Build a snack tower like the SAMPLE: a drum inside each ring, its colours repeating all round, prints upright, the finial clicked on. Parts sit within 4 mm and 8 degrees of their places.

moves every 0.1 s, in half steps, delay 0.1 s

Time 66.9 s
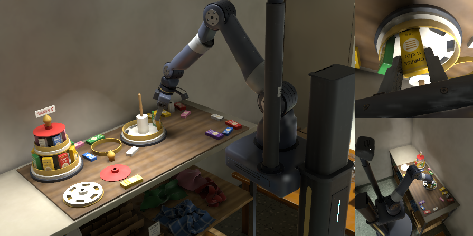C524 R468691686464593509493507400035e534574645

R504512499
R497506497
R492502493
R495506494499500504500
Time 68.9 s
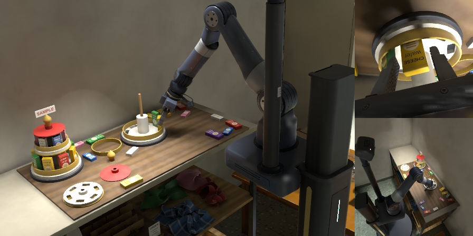C524 R471696687451587504492500400050e536576650

R516438501491502495500
R534436504481504488500
R562448511471508479500
R591470517465512470500
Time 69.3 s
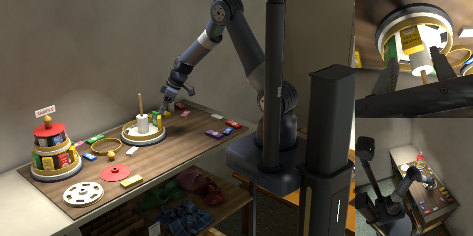C524 R473685687453588500491495401050e543570646

R611494519461516465500
R617512521460518460500
R621524520462520455500
R619530520465522452500
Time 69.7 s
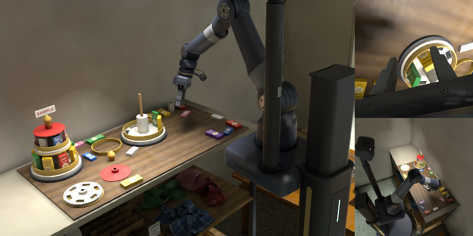C524 R496680691476594476474470408050e548571652

R618534519468524448500
R616538519470526443500
R616544519471528439500
R614548518476528436500
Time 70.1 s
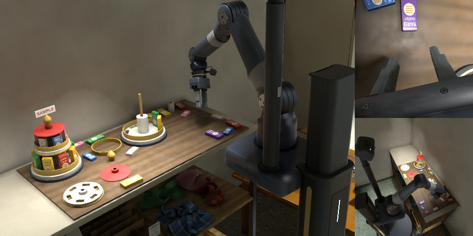C524 R521687696506589455445465424050e549580665

R610550517478526435500
R600552516481524438500
R582550513485522445500
R552538508491514462500
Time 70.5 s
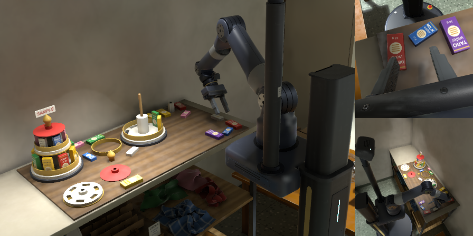C524 R545698700533570437419486443050e549598680

R529524502494506479500
R513510498499502491500
hold
R501500498500500500500
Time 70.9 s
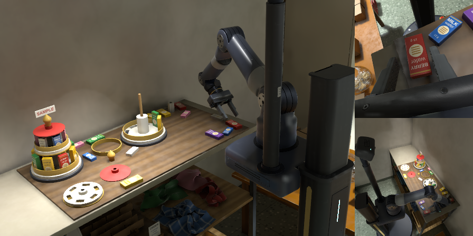C524 R552703701541560431414500449050e550608686

hold
hold
R501498498
hold
R498498499
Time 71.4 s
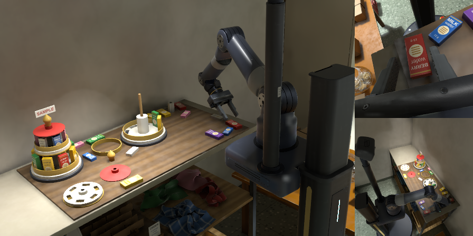C524 R552704701541560431414500449050e550608686

hold
R501498498
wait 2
R501506496
R501514496
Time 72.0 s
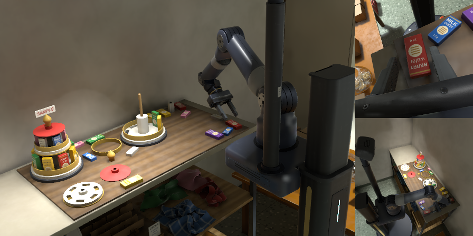C524 R552704701541560431414500449050e550608686

R501520496
R501524496
R501522498
R501516498
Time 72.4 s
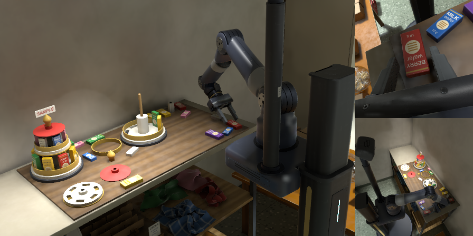C524 R552708701541560431414500449050e549611687

hold
hold
hold
R500500500500502500481
hold
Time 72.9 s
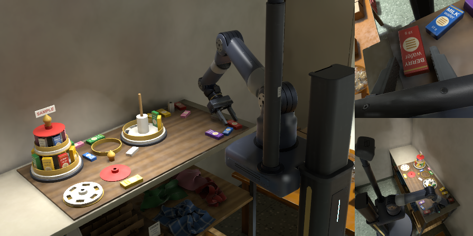C524 R552710700541560431414500449050e549612687

R502498499
hold
hold
hold
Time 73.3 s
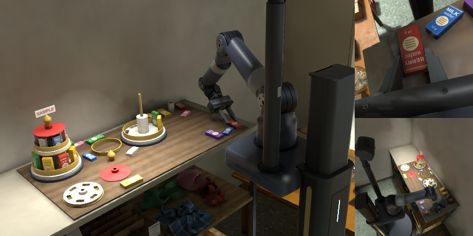C524 R552710701540560431413500450035e549612687

R501494498500500500495
R501484498
R496468499
R488452498
R471444487503498503500
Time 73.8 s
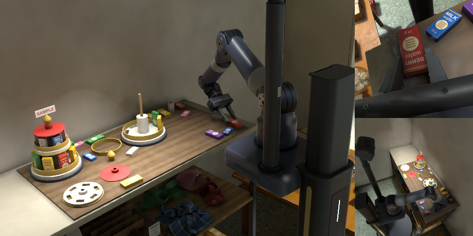C524 R552707701540560431413500450035e549610686

R452442466506498506500
R434446448517498514500
R423452439527498521500
R416458432535498528500
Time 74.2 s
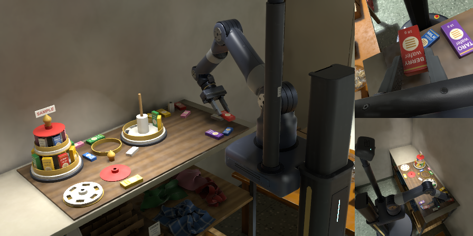C524 R541695694538566436414499448035e546596677

R414464434539496531500
R406468438541496531500
R402474445541496529500
R400478452543494530500
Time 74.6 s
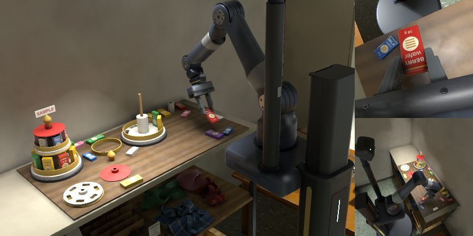C524 R522687680523588459417496445035e544575656

R397480460543494530500
R393484467543494530500
R390488477543494530500
R387494486544494528500
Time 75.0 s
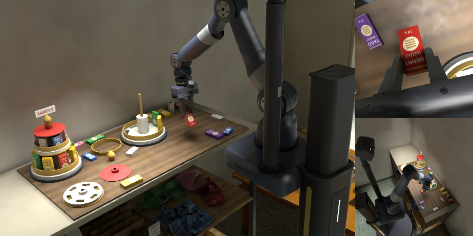C524 R498683671504600492420498440035e544566637

R387500499546494527500
R392508511544494526500
R403514523541494523500
R427514526532494518500
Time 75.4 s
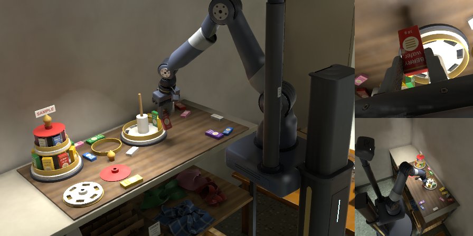C524 R474683670484596524423503436035e537566629

R454512521521496513500
R477508514512498508500
R493504508
hold
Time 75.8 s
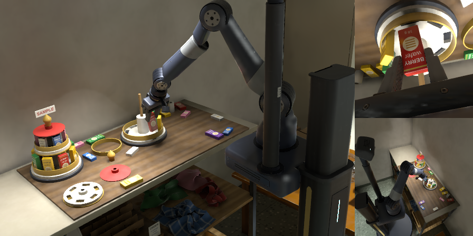C524 R462686674474588540425507435035e530571629

hold
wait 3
R504498501
R506498502
hold
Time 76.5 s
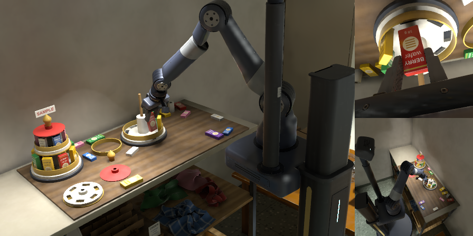C524 R462686675473588540425507435035e530571629

hold
R502498501
R502502501
R501514502
R501524502498500499500
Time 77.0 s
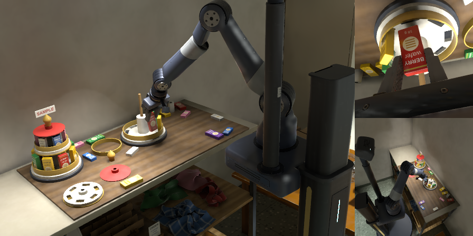C524 R462686675473588540425507435035e530571629

R502528501
R503524497
R506520495
R503512497
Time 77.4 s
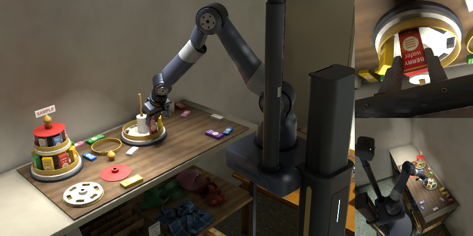C524 R462692675474588539425507434035e526574631

R498506501
R491504501
R493506502501500504500
R500508500503500511500
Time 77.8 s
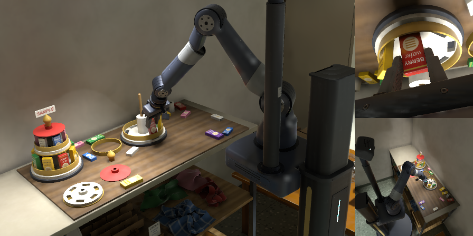C524 R462693675475588540425508435035e525575631

R508506500505500516500
R513504500509500517500
R513506498508500515500
R511506497503500511500
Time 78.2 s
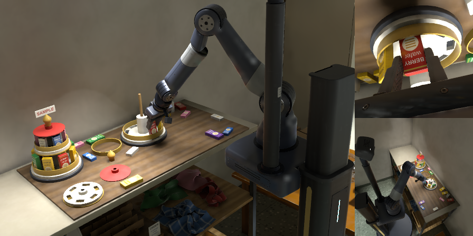C524 R463695675466584543424503435035e525575631

hold
R504502499500500500500
R504502499
hold
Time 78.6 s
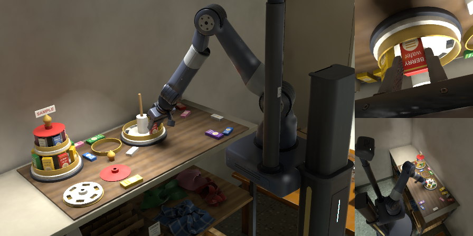C524 R464696674461581544424500435035e525575631

R504502499500500500515
hold
hold
hold
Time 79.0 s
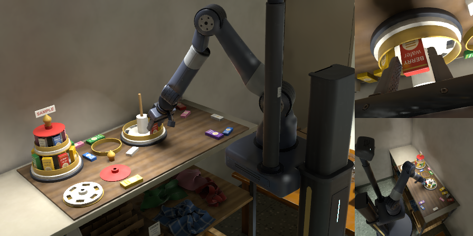C524 R464696674461581544424500435048e525575631

hold
R502490501
R502476499
R504454499
